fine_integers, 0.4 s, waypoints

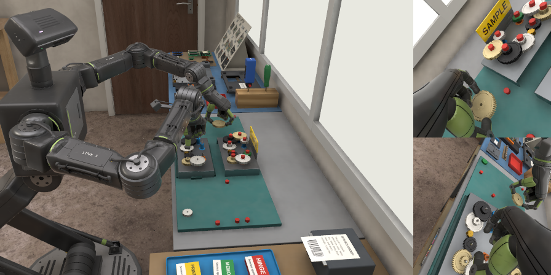R 463 -27 88, 1 -12 -99, 18 98 -11, 22, tips 17 21 107, 16 73 108, 6 43 74, -10 40 66, -22 40 59. L 591 179 57, 0 0 -100, -91 41 0, 30, tips 15 -16 110, 15 -78 111, 6 -45 62, -10 -42 56, -21 -41 51. Base. Camera 401 -1081 715, 10 87 -49, 99 -10 2
46267,-2729,8841,2751,31009,-1791,2159,1666,2129,10672,1648,7263,10808,633,4312,7412,-998,4030,6555,-2187,3962,5901,59137,17854,5673,16990,-26413,67,3019,1496,-1645,10953,1531,-7820,11133,633,-4509,6244,-975,-4249,5600,-2149,-4130,5098,0,0,0

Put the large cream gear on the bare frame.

45472,-11720,7428,7536,30315,-1445,2183,1656,2105,10671,1644,7273,10803,634,4308,7353,-1004,4017,6579,-2089,3864,5991,53212,10778,8045,16233,-26830,72,1489,1539,-1899,10975,1557,-7478,11084,635,-4488,6306,-977,-4240,5592,-2079,-4042,5173,10,28,2
